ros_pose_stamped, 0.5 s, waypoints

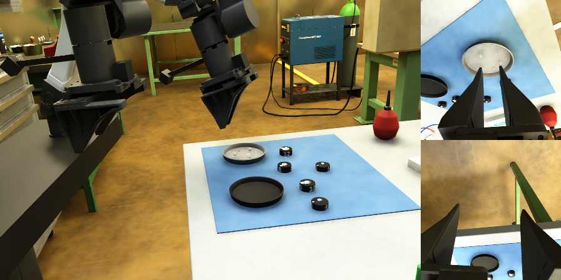R 272 -29 113, 6 0 -100, 6 100 0, 75. L 481 141 70, 33 -12 -94, 33 94 0, 21. Camera 522 -579 312, -9 93 -36, 99 7 -7
right_pose: {position: {x: 0.2722, y: -0.0286, z: 0.1127}, orientation: {x: 0.030, y: 0.999, z: 0.000, w: 0.028}}
right_gripper: {position: 0.0750}
left_pose: {position: {x: 0.4815, y: 0.1415, z: 0.0701}, orientation: {x: 0.164, y: 0.970, z: -0.031, w: 0.175}}
left_gripper: {position: 0.0205}

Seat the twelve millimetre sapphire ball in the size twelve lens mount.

right_pose: {position: {x: 0.2722, y: -0.0287, z: 0.1127}, orientation: {x: 0.030, y: 0.999, z: 0.000, w: 0.028}}
left_pose: {position: {x: 0.5267, y: 0.1043, z: 0.0319}, orientation: {x: 0.193, y: 0.957, z: -0.041, w: 0.211}}
